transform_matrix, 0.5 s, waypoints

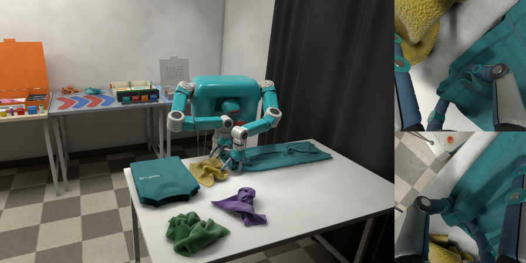R 326 -71 813, 0 0 -100, 98 21 0, 23, tips 0 -19 122, 89 0 114, 0 17 121, -86 0 116. L 493 -42 812, 0 -1 -100, -98 -20 1, 22, tips 0 23 122, 95 0 110, 0 -13 123, -94 0 111. Base. Camera 1827 -519 1615, -91 17 -39, 17 98 3
right matrix: -0.209 0.978 0.000 0.326 0.978 0.209 -0.001 -0.071 -0.001 0.000 -1.000 0.813; gripper: 0.023; thumb: 0.000 -0.019 0.122; index: 0.089 0.000 0.114; middle: 0.000 0.017 0.121; ring: -0.086 0.000 0.116
left matrix: 0.196 -0.981 -0.005 0.493 -0.981 -0.196 -0.006 -0.042 0.005 0.006 -1.000 0.812; gripper: 0.022; thumb: 0.000 0.023 0.122; index: 0.095 0.000 0.110; middle: 0.000 -0.013 0.123; ring: -0.094 0.000 0.111
base: 0.000 0.000 0.000

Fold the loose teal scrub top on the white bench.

right matrix: -0.210 0.978 -0.002 0.327 0.978 0.210 0.000 -0.071 0.000 -0.002 -1.000 0.812; gripper: 0.014; thumb: 0.000 -0.013 0.119; index: 0.091 0.000 0.113; middle: 0.000 0.011 0.118; ring: -0.090 0.000 0.113
left matrix: 0.196 -0.981 -0.001 0.494 -0.981 -0.196 -0.004 -0.041 0.004 0.002 -1.000 0.810; gripper: 0.013; thumb: 0.000 0.012 0.118; index: 0.094 0.000 0.110; middle: 0.000 -0.006 0.116; ring: -0.093 0.000 0.111
